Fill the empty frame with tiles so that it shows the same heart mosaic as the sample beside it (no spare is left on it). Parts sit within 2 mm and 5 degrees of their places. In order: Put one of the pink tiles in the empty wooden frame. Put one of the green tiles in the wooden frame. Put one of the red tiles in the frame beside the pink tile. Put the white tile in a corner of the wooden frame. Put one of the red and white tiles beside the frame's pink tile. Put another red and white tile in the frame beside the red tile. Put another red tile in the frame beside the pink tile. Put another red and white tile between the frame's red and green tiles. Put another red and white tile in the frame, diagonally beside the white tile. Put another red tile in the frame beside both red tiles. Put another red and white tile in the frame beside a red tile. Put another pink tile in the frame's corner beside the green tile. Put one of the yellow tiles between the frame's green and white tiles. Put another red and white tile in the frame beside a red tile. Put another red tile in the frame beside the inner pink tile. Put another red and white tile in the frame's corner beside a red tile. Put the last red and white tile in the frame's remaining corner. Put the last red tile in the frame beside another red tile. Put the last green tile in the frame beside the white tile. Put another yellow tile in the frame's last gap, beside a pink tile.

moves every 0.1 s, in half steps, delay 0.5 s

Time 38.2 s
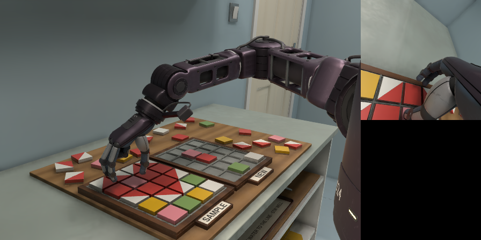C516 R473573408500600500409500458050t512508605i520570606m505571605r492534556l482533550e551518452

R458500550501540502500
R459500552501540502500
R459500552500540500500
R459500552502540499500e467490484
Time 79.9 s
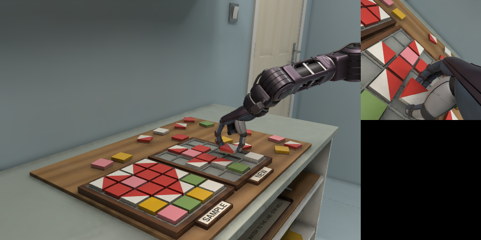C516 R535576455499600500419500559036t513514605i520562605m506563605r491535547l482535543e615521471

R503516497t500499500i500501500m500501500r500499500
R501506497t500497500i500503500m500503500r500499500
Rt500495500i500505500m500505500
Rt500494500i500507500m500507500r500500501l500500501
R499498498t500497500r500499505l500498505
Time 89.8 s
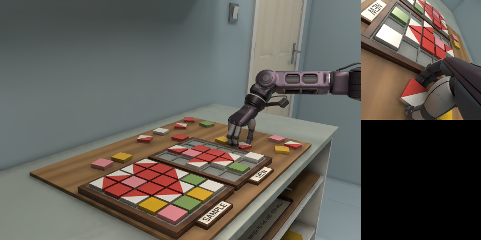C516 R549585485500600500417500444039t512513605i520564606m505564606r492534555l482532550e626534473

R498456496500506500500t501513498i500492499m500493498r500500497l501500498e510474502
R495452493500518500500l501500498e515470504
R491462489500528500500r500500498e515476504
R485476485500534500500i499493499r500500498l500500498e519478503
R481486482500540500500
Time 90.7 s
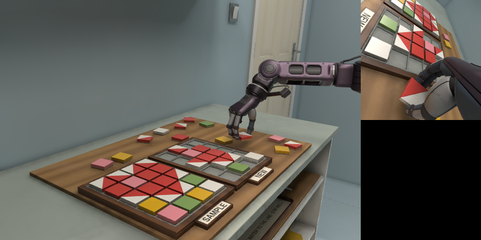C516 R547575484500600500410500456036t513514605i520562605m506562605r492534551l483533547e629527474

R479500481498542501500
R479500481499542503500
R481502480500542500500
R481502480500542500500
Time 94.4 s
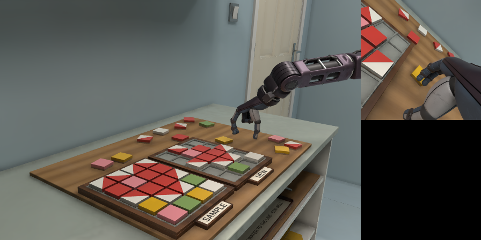C516 R555575487500600500425500567051t512508605i520571606m506571605r492534555l482533549e642521474

R534510523
R512504508
R503500501
hold
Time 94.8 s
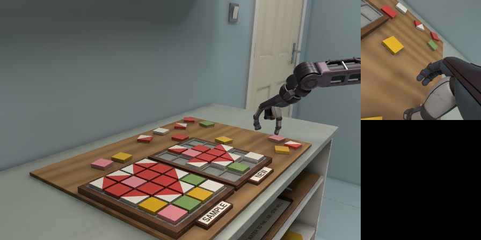C516 R574577500500600500431500573051t512508605i520571606m506571605r492534555l482533549e658524471

hold
R499514498499500498500
R500530500499498498500t500504500i500496500m500495500
R500532500e494502501
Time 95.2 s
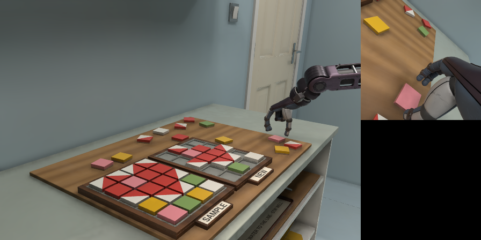C516 R581579505499600500433499574051t512508605i520571606m506571605r492534555l482533549e661525471

R499522498i500496500m500495500
Rt500504500i500495500m500495500
Rt500504500i500495500m500494500
Rt500504500i500494500m500494500
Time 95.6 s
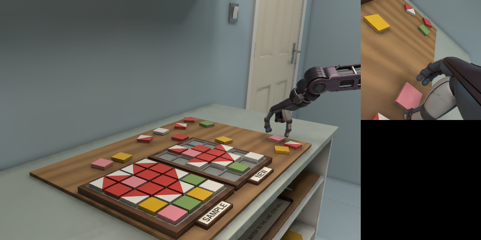C516 R581582505500600500433500574049t512508605i520570606m506570606r492534555l482533549e661525471

Rt500499500i500494500m500500499
Rt500502499i500498499m500498499
R499490498t501508499i499498499m499496499r500500499
R499470498t501514498i499496499m499494499r500500498l500500498
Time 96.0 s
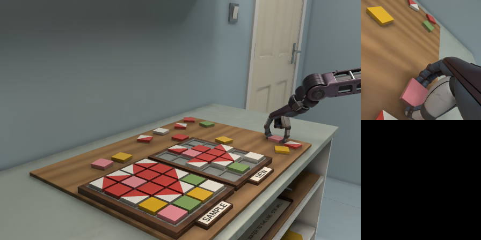C516 R581585505500600500433500574038t512513605i520564606m506563606r492534555l482533549e660525471

R493456490t501514498i499494499m500493498r500500497
R484454472500498500500l500500498
R468464451500496500500r500500498l500500498
R452476427500494500500r500500498
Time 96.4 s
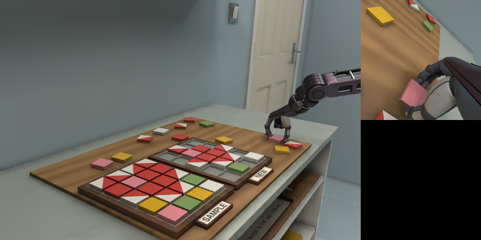C516 R581584505500600500433500574037t512512605i520562605m505562605r492534555l482533549e660525471

R441488412500494500500r500500498l500500498
R438496407500494500500e444488511
R438498407500492500500t500513498r500500498l500501498e437486510
R438498405500492500500e434488509
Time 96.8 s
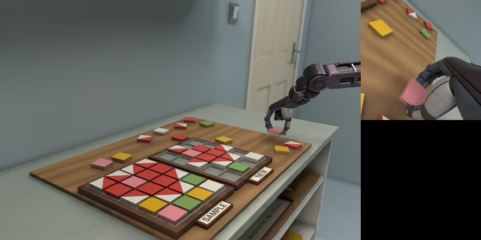C516 R577576500500600500432500573036t513513604i520562605m506561605r492534552l482533547e660523471

R437500403498492501500e422494505
R438500405498492501500r500501498l500501499e420492501
R438500405500492500500e412490496
R438498405500492500500e403474487
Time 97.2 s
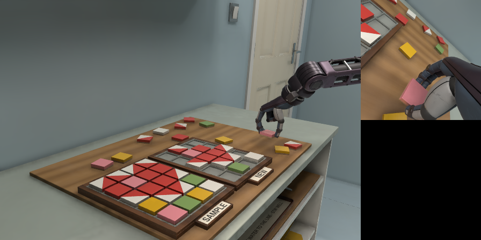C516 R565574482500600500428500570036t513513604i520562605m506561605r492533550l482534545e649521473

R438498405500494500500e396452475
R440500406500494500500m499493498r499501499e396444464
R440500406500492500500e400462460
R442504410500492500500e404476454
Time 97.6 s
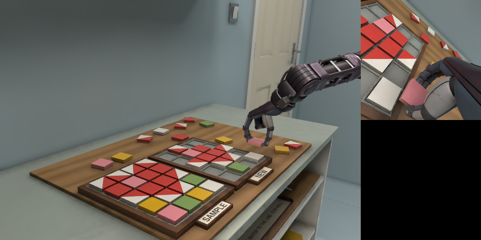C516 R552575462500600500425500566036t512513604i520562605m506561605r492534548l482535543e631519474

R450506423498494501500e419478454
R463506444e443486463
R479502466500498500500
R493502483
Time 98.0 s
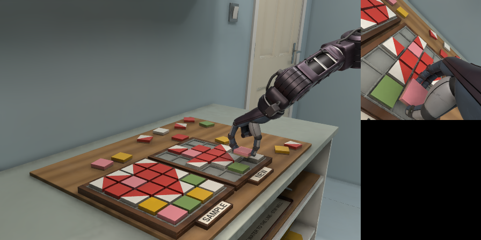C516 R539575443500600500421500562036t512513604i520562605m505561605r491535547l482535543e610510467

hold
hold
R499498498
R499500498
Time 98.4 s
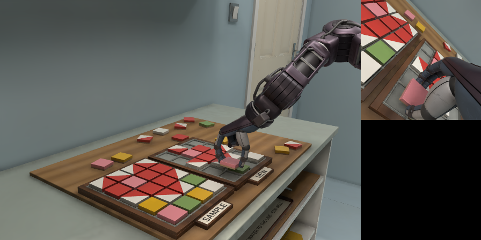C516 R531576431501600500420501560036t512513604i520562605m505561605r491535547l482535543e597507459

R501514497501498502500
R501526497501496502500t500510499i500495500m500494499r500501500
R501524497t500503500i500498500m500498500
R501514497t500499500i500501500m500501500r500499500
Rt500497500i500504500m500503500r500499500
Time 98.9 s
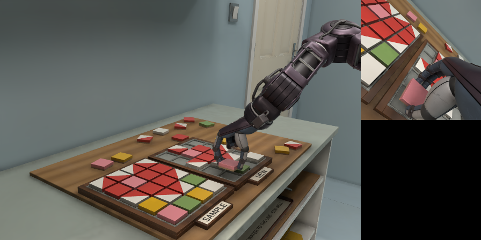C516 R531576430501600500420501559036t512513604i520562605m505561605r491535547l482535543e596507459

Rt500496500i500505500m500505500
Rt500494500i500508500m500508500r500500503l501498502
R499500498t500498500i500506500r500499503l500499502
Rr500499506l500499505
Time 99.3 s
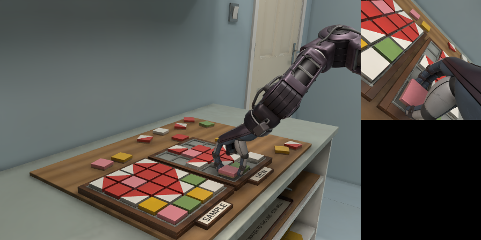C516 R531581430500600500418500558038t512512605i520562606m505562606r491535547l482535543e596510460

R501492497l500499504
R501478497
R507470506500498500500r500500502l501499502
R521470519500494500500
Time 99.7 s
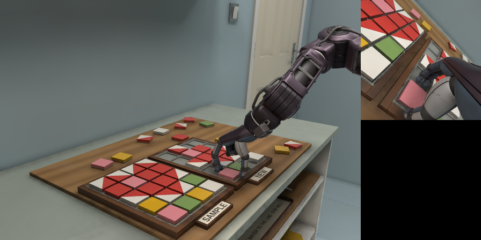C516 R531581430500600500418500558050t512507605i520570606m505570606r492534549l482534545e596510460

R541480541500490500500l500500501e563484530
R559490562500486500500r500500501e592490541
R572498576500482500500e612500544
R577498583500480500500e625506538
